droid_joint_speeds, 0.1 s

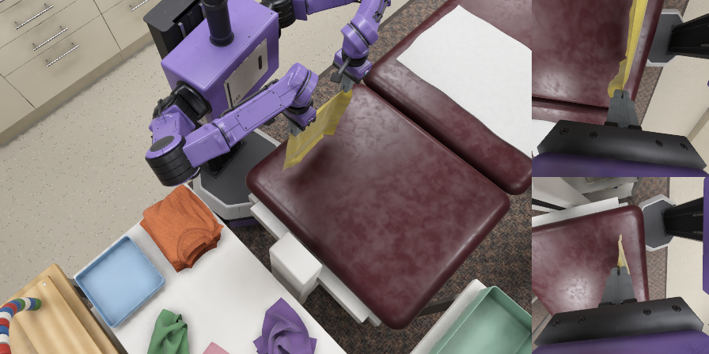R joints 136 35 76 117 -17 -105 29, 355 -69 1057, 0 0 -100, -98 18 0, 3. L joints 103 46 107 116 57 140 -79, 392 137 1056, 0 0 -100, -98 18 0, 2. Torso joints 672. Base. Camera 654 -547 2024, -26 30 -92, 80 60 -4

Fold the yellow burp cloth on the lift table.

[-0.10, 0.01, -0.04, 0.03, -0.16, 0.09, -0.04, 0.94, -0.10, 0.00, -0.02, 0.02, -0.04, -0.09, 0.04, 0.95, -0.001, 0.000, 0.000, 0.00]
